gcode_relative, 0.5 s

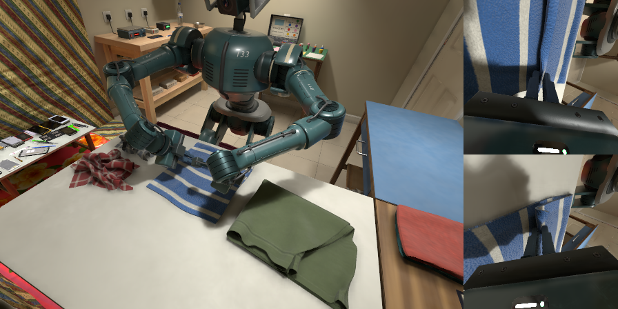R 402 3 787, -63 27 -73, -78 -15 61, 7. L 416 170 788, -65 -11 -76, -76 16 63, 9. Base. Camera 889 336 1275, -73 -27 -62, -40 91 7

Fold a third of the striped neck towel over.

T1 G91 G1 X4.5 Y-0.6 Z4.0 A0.1 B-0.2 C-0.1 S30.0
T2 G91 G1 X4.3 Y-0.7 Z4.4 A-0.1 B-0.2 C0.1 S30.4
